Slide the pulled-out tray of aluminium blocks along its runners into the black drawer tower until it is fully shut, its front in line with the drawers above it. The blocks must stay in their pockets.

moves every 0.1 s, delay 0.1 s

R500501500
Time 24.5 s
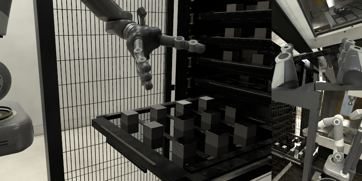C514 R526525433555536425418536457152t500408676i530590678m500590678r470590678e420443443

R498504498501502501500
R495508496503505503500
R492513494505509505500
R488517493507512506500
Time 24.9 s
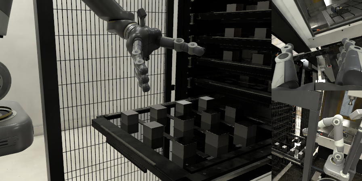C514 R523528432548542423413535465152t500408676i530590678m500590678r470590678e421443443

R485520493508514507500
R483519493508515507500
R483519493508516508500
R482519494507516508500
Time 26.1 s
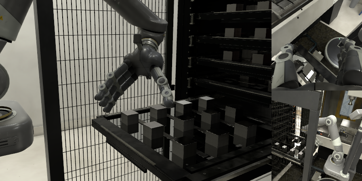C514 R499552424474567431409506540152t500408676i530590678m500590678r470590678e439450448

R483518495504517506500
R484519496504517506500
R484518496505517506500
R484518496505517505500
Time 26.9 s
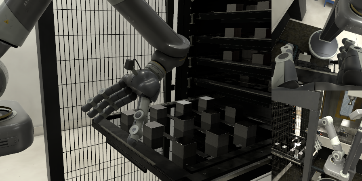C514 R484566422436567462439486578152t500408676i530590678m500590678r470590678e452456445

R487517499507517502500
R487517499508517502500
R488516499508517501500
R488516499508517500500
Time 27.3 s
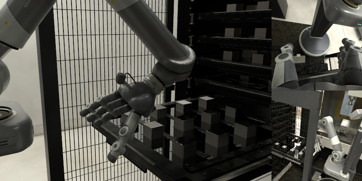C514 R478574423427567490464474590152t500408676i530590678m500590678r470590678e458459438

R489517499507517500500
R490517498507517499500
R492517498507517498500
R492517499507518498500
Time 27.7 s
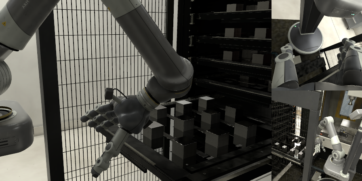C514 R473581423428567517488464593152t500408676i530590678m500590678r470590678e461461431

R494518500507518497500
R494519500506517496500
R495519500506517496500
R496520501505517496500
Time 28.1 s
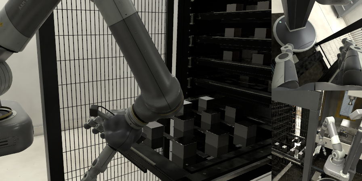C514 R471589424439567541511456589152t500408676i530590678m500590678r470590678e463463423

R498521501505518496500e504504487
R499521501505518495500
R500519501504517495500
R501517501503515495500
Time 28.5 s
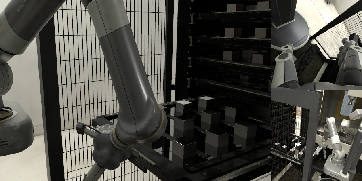C514 R471598425456567560531448580152t500408676i530590678m500590678r470590678e466466416

R502515501503512496500
R501512500502510497500
R501507499501506497500
hold
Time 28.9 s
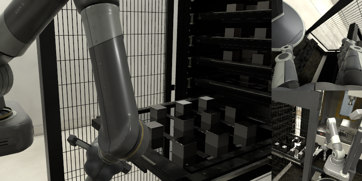C514 R472602425468567567539444573152t500408676i530590678m500590678r470590678e467468412

R500501500
R500501500500500500500
hold
R503501502501502500500
R508502505501504499500
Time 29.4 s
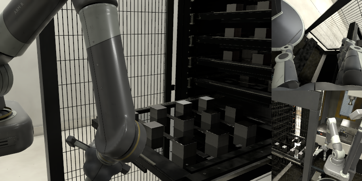C514 R472603425470567568539444573152t500408676i530590678m500590678r470590678e467468411

R510502507501505498500
R510502509502505498500
R511503511502506497500
R515504515502507497500r500505498
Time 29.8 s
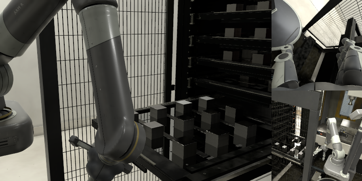C514 R476603428476565572542441568152t500408676i530590678m500590678r470585680e467468410

R520505519501509497500r500509497
R524505523501510496500r500511496
R529505527501512495500r500512496e502499511
R534505530501513495500r500513495e503500514
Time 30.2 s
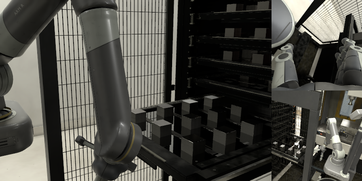C514 R484605437490565576546436561152t500407676i530590678m500590678r470583681e468469412

R539505532501512495500r500515494e503500515
R542504533500511495500r500515493
R543503533499511495500r500516493
R544503533499510495500r500516493
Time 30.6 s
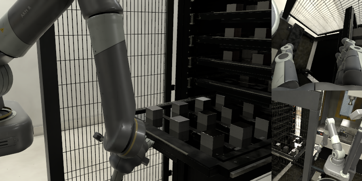C514 R501606450507564576550432553152t500407676i530590678m500590678r470586680e470470419

R544503533499510494500r500516493
R544502533499510494500r500516493
R544501532499509495500r500516492
R543501532499509494500r500517492
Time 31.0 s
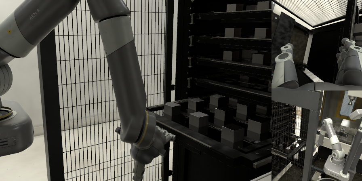C514 R519608464521565573552429548152t500407676i530590678m500590678r470587679e472472427

R543502532499510494500
R543502531498511494500r500518492
R543502532497510494500
R543502533497510494500
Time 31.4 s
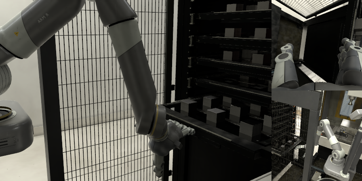C514 R538609477537565567553426542152t500407676i530590678m500590678r470595676e474475437

R543503533497510495500r500509495
R543502532496509495500r500507496
R543502531496508495500r500505497
R541502530497508495500r500504498
